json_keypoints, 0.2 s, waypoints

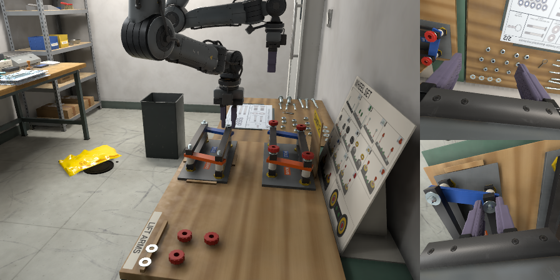R 161 52 890, 0 0 -100, 100 1 0, 23. L 292 262 1049, 0 0 -100, 0 100 0, 94. Base. Camera 298 -998 1267, -17 91 -38, 98 19 -1
{"right": {"points": [160.8, 51.3, 1010.0, 139.3, 51.3, 890.0, 182.1, 51.7, 890.0]}, "left": {"points": [292.0, 261.7, 1169.3, 292.0, 318.7, 1049.3, 292.0, 204.7, 1049.3]}, "base": [0.0, 0.0, 0.000]}

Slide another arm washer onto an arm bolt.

{"right": {"points": [160.8, 51.4, 1004.0, 132.8, 51.2, 884.0, 188.6, 51.8, 884.0]}, "left": {"points": [291.9, 261.7, 1169.3, 291.9, 318.7, 1049.3, 291.9, 204.7, 1049.3]}, "base": [0.0, 0.1, 0.000]}
